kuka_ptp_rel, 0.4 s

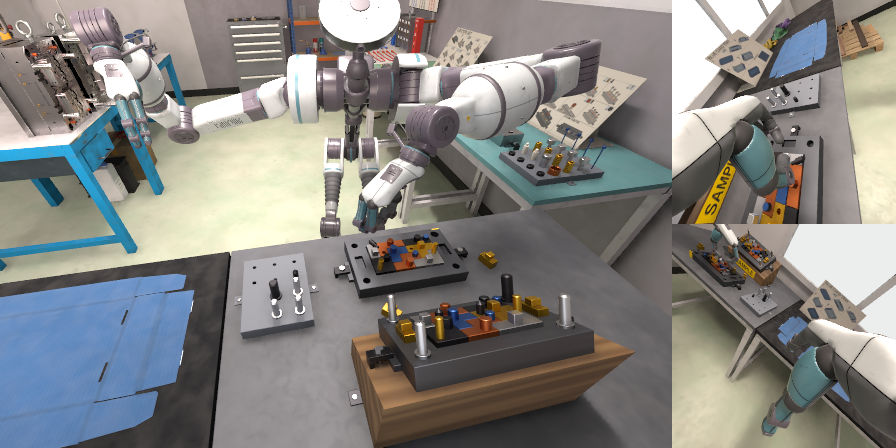R joints 34 72 53 110 97 -107 -10, 480 -596 250, 1 0 -100, 90 44 0, 119, tips 21 -14 152, 30 130 154, 6 130 155. L joints 151 42 -109 112 91 -46 24, 726 24 107, 1 -1 -100, -67 74 -1, 10, tips 24 -37 133, 26 -80 135, 8 -54 93. Torso joints 280. Base. Camera 1270 -65 573, -77 -1 -64, 0 100 -1

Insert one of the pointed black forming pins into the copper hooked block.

R: PTP_REL {A1 -0.02, A2 -0.01, A3 -0.02, A4 0.05, A5 -0.02, A6 0.02, A7 0.03}
L: PTP_REL {A1 -0.38, A2 0.04, A3 -1.25, A4 0.36, A5 -1.19, A6 1.31, A7 0.57}
L: GRIP(9.8)
